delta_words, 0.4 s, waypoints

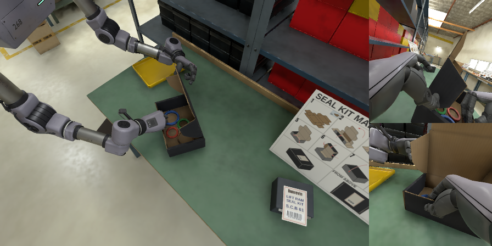R -160 780 510, 6 85 52, 93 -23 28, 0, tips 16 39 124, 21 51 125, 5 50 125, -11 49 122, -28 49 109. L -45 685 620, -15 41 -90, -86 39 32, 41, tips 13 -8 119, 24 -86 121, 5 -44 74, -11 -40 66, -27 -38 59. Base. Camera 841, -5 85 52, 100 6 0

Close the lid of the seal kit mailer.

R left 1 down 8 away 1 tipaway 0t503532483i498481490m500490494r501494497l500498499 L left 13 up 14 near 27 tipaway 0 open 3t504503501i500500500m500501500r500500500l500500500 B500500500
